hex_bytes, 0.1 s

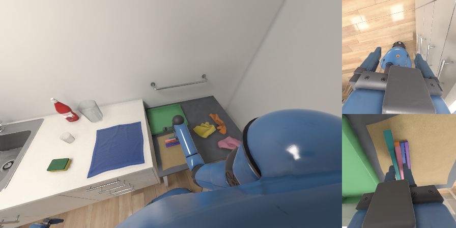R 44 793 433, 0 100 4, 25 4 -97, 25. L -560 774 -93, 0 100 0, 12 0 99, 94. Base. Head -25 50. Camera 1638, 0 77 64, 100 0 0

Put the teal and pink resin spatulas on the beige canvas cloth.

7CB84083E7C6803801C26800800800800800800000800800800800800
